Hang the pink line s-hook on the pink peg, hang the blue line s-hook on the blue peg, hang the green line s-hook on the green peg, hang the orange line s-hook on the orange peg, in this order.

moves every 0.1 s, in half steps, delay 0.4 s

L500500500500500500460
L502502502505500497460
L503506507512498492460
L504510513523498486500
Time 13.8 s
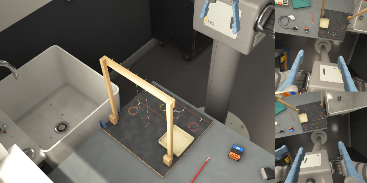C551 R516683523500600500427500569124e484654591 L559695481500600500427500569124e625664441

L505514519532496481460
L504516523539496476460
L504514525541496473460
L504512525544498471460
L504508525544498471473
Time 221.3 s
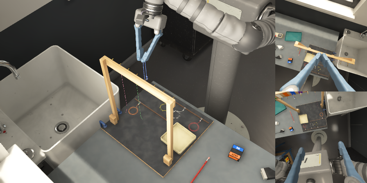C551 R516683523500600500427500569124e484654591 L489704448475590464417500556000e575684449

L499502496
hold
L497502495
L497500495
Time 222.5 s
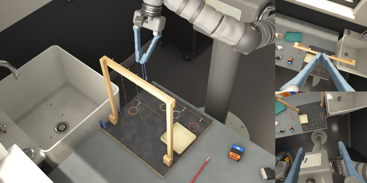C551 R516683523500600500427500569124e484654591 L488704447475590464417500556000e574685449

hold
L498500498
hold
hold
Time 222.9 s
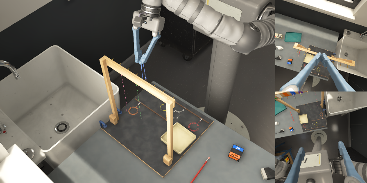C551 R516683523500600500427500569124e484654591 L487705446475590464417500556000e574686449

hold
hold
hold
hold
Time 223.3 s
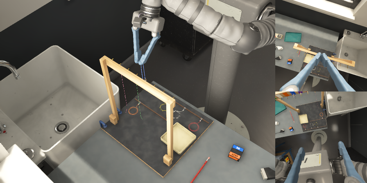C551 R516683523500600500427500569124e484654591 L487705446475590464417500556000e574686449

hold
hold
hold
hold
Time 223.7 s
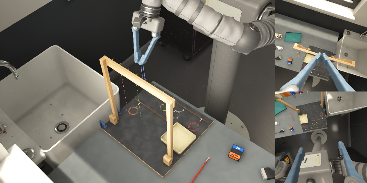C551 R516683523500600500427500569124e484654591 L487705446475590464417500556000e574686449

hold
hold
hold
hold
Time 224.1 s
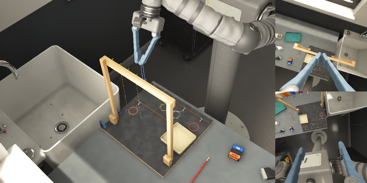C551 R516683523500600500427500569124e484654591 L487705446475590464417500556000e574686449

hold
hold
hold
hold
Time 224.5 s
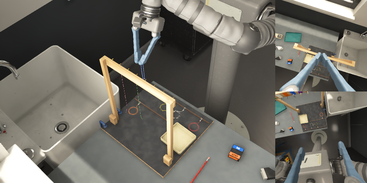C551 R516683523500600500427500569124e484654591 L487705446475590464417500556000e574686449

hold
hold
hold
hold
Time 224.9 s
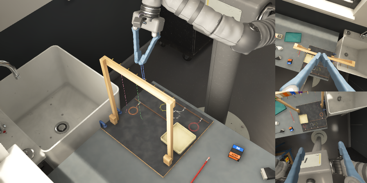C551 R516683523500600500427500569124e484654591 L487705446475590464417500556000e574686449

hold
hold
hold
hold
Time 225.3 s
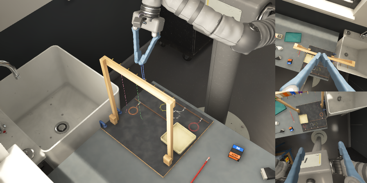C551 R516683523500600500427500569124e484654591 L487705446475590464417500556000e574686449

hold
hold
hold
hold
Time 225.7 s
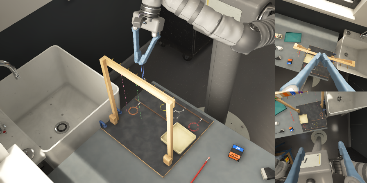C551 R516683523500600500427500569124e484654591 L487705446475590464417500556000e574686449

hold
hold
hold
hold
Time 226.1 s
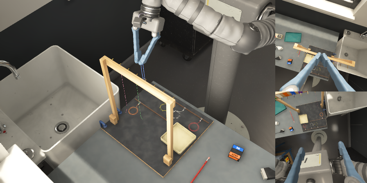C551 R516683523500600500427500569124e484654591 L487705446475590464417500556000e574686449

hold
hold
hold
hold
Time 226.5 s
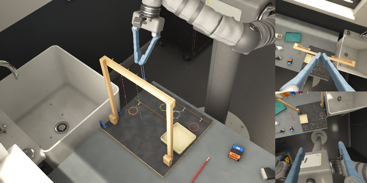C551 R516683523500600500427500569124e484654591 L487705446475590464417500556000e574686449

hold
hold
hold
hold
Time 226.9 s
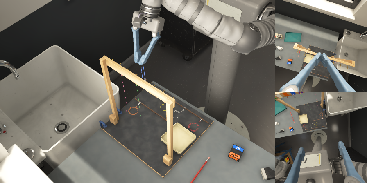C551 R516683523500600500427500569124e484654591 L487705446475590464417500556000e574686449

hold
hold
hold
hold
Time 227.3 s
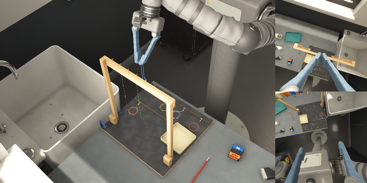C551 R516683523500600500427500569124e484654591 L487705446475590464417500556000e574686449

hold
hold
hold
hold
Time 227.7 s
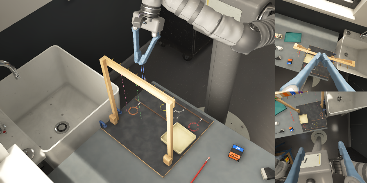C551 R516683523500600500427500569124e484654591 L487705446475590464417500556000e574686449

hold
hold
hold
hold
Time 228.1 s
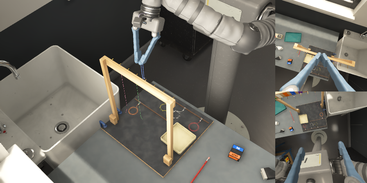C551 R516683523500600500427500569124e484654591 L487705446475590464417500556000e574686449

hold
hold
hold
hold
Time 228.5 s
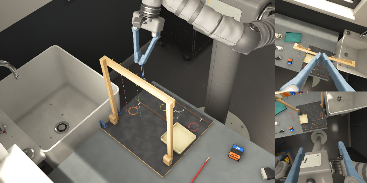C551 R516683523500600500427500569124e484654591 L487705446475590464417500556000e574686449

hold
hold
hold
hold
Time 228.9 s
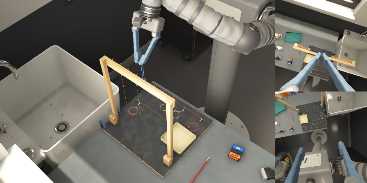C551 R516683523500600500427500569124e484654591 L487705446475590464417500556000e574686449

hold
hold
hold
hold
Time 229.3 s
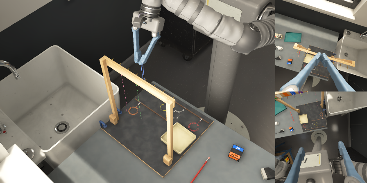C551 R516683523500600500427500569124e484654591 L487705446475590464417500556000e574686449

hold
hold
hold
hold
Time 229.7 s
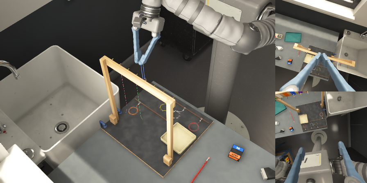C551 R516683523500600500427500569124e484654591 L487705446475590464417500556000e574686449

hold
hold
hold
hold
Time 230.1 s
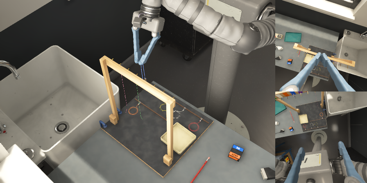C551 R516683523500600500427500569124e484654591 L487705446475590464417500556000e574686449

hold
hold
hold
hold
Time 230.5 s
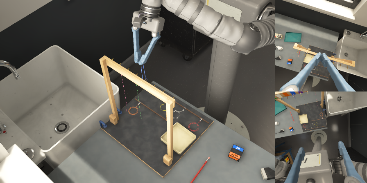C551 R516683523500600500427500569124e484654591 L487705446475590464417500556000e574686449

hold
hold
hold
hold
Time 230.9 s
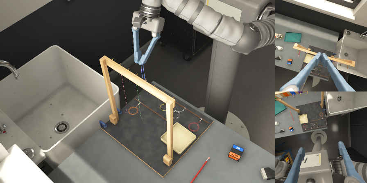C551 R516683523500600500427500569124e484654591 L487705446475590464417500556000e574686449

hold
hold
hold
hold
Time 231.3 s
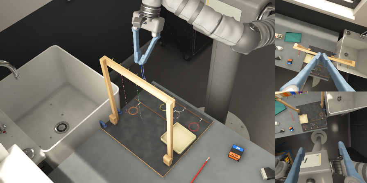C551 R516683523500600500427500569124e484654591 L487705446475590464417500556000e574686449

hold
hold
hold
hold
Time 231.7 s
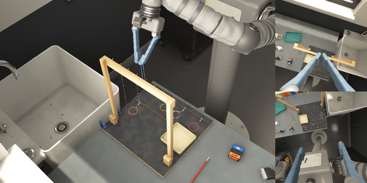C551 R516683523500600500427500569124e484654591 L487705446475590464417500556000e574686449

hold
hold
hold
hold
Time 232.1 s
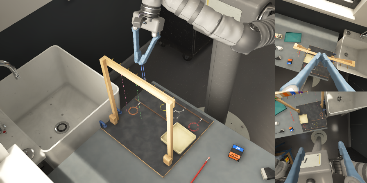C551 R516683523500600500427500569124e484654591 L487705446475590464417500556000e574686449

hold
hold
hold
hold
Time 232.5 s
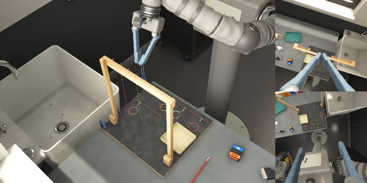C551 R516683523500600500427500569124e484654591 L487705446475590464417500556000e574686449

hold
hold
hold
L500498498
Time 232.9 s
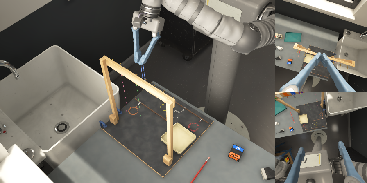C551 R516683523500600500427500569124e484654591 L487705446475590464417500556000e574686449

L501498496
L501498494
L503500492
L503500492
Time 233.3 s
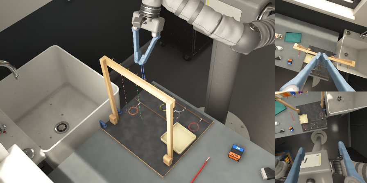C551 R516683523500600500427500569124e484654591 L487705446475590464417500556000e574686449

L506500491
L508502489
L510502490
L512502488
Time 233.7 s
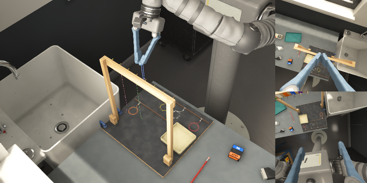C551 R516683523500600500427500569124e484654591 L487704445475590464417500556000e574686449

L515502486
L515504486
L516506487
L516506489
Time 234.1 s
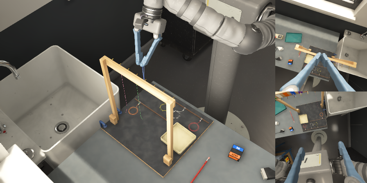C551 R516683523500600500427500569124e484654591 L488704443475590464417500556000e575686448

L516506487
L516508489
L514508488
L514508490
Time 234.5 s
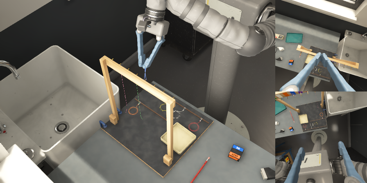C551 R516683523500600500427500569124e484654591 L491705441475590464417500556000e577686446

L512506490e508512487
L511506494
L509506495
L507506497
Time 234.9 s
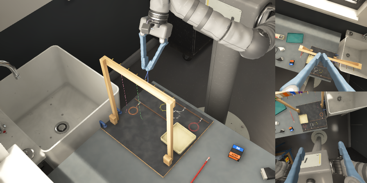C551 R516683523500600500427500569124e484654591 L493706439475590464417500556000e580687443

hold
hold
hold
hold
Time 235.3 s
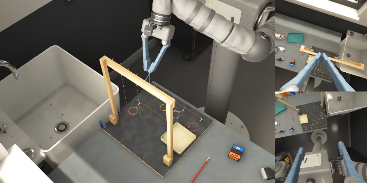C551 R516683523500600500427500569124e484654591 L495707438475590464417500556000e581689441

hold
hold
hold
hold
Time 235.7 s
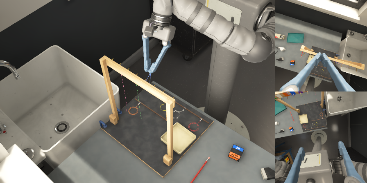C551 R516683523500600500427500569124e484654591 L495708438475590464417500556000e582689441

hold
hold
hold
hold
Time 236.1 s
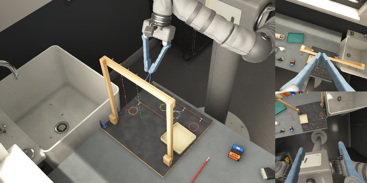C551 R516683523500600500427500569124e484654591 L495708438475590464417500556000e582689441

hold
hold
hold
hold
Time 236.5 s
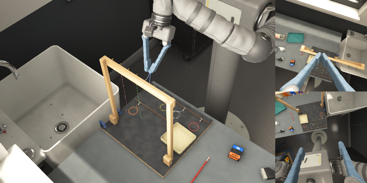C551 R516683523500600500427500569124e484654591 L495708438475590464417500556000e582689441

hold
hold
hold
hold
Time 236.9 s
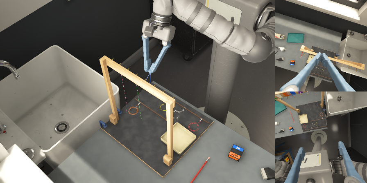C551 R516683523500600500427500569124e484654591 L495708438475590464417500556000e582689441

hold
hold
hold
hold
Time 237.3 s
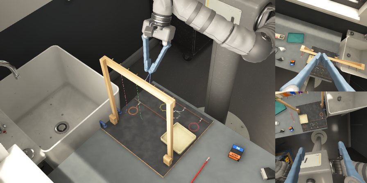C551 R516683523500600500427500569124e484654591 L495708438475590464417500556000e582689441

hold
hold
hold
hold
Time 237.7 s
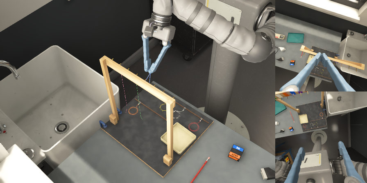C551 R516683523500600500427500569124e484654591 L495708438475590464417500556000e582689441

hold
hold
hold
hold
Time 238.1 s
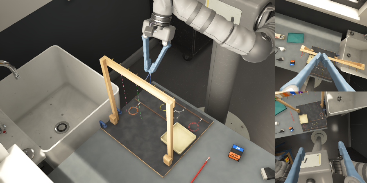C551 R516683523500600500427500569124e484654591 L495708438475590464417500556000e582689441

hold
hold
hold
hold
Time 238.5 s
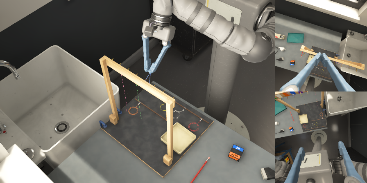C551 R516683523500600500427500569124e484654591 L495708438475590464417500556000e582689441

hold
hold
hold
hold
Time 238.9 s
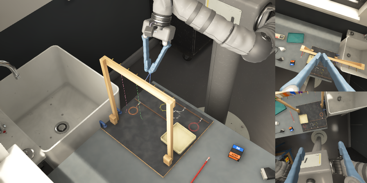C551 R516683523500600500427500569124e484654591 L495708438475590464417500556000e582689441

hold
hold
hold
hold
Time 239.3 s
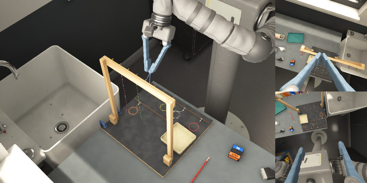C551 R516683523500600500427500569124e484654591 L495708438475590464417500556000e582689441

hold
hold
hold
hold
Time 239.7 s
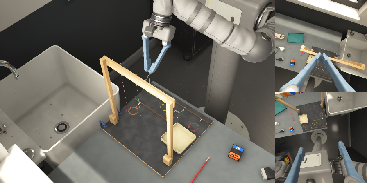C551 R516683523500600500427500569124e484654591 L495708438475590464417500556000e582689441

hold
hold
hold
hold
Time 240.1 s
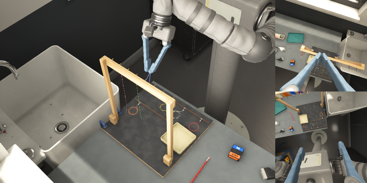C551 R516683523500600500427500569124e484654591 L495708438475590464417500556000e582689441

hold
hold
hold
hold
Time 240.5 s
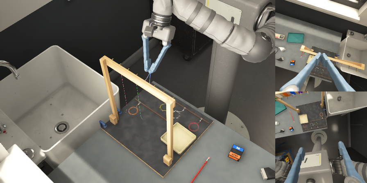C551 R516683523500600500427500569124e484654591 L495708438475590464417500556000e582689441

hold
hold
hold
hold
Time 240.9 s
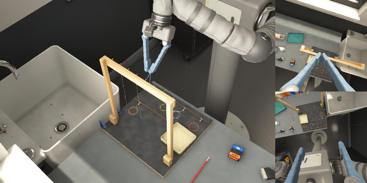C551 R516683523500600500427500569124e484654591 L495708438475590464417500556000e582689441

hold
hold
hold
hold
